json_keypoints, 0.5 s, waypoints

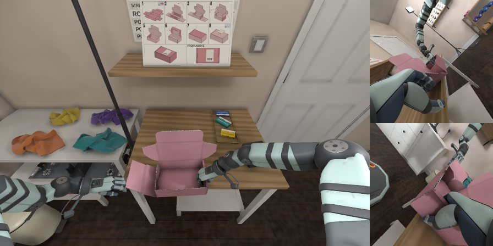R 441 -92 798, 0 -1 -100, -2 100 -1, 3, tips 11 32 105, 14 47 103, 4 48 103, -10 49 101. L 386 276 839, 11 -45 -89, -21 86 -46, 36, tips 13 -15 105, 18 -64 106, 3 -64 105, -10 -64 102. Base. Head 0 42. Camera 137 1 1456, 74 0 -67, 0 -100 0
{"right": {"points": [440.3, -91.0, 917.6, 440.9, -103.5, 797.7, 440.4, -80.1, 797.6], "thumb": [10.9, 31.7, 104.6], "index": [13.8, 47.3, 103.0], "middle": [3.7, 48.4, 103.2], "ring": [-10.5, 49.2, 101.4]}, "left": {"points": [372.4, 329.8, 945.2, 379.6, 300.4, 825.8, 391.5, 251.9, 851.7], "thumb": [12.9, -14.6, 104.7], "index": [17.5, -63.6, 105.6], "middle": [3.2, -63.5, 105.4], "ring": [-10.4, -64.5, 101.9]}, "base": [0.0, 0.0, 0.000], "head": [0.002, 0.732]}

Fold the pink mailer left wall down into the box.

{"right": {"points": [440.8, -91.6, 914.4, 441.2, -102.5, 794.5, 440.8, -82.5, 794.4], "thumb": [15.9, 60.7, 89.7], "index": [16.2, 33.1, 96.5], "middle": [4.1, 42.0, 100.5], "ring": [-10.1, 46.9, 100.3]}, "left": {"points": [375.9, 342.3, 933.4, 381.9, 311.2, 814.2, 391.3, 261.9, 841.1], "thumb": [13.0, -14.6, 104.7], "index": [17.5, -63.5, 105.7], "middle": [3.2, -63.6, 105.4], "ring": [-10.3, -64.3, 101.9]}}
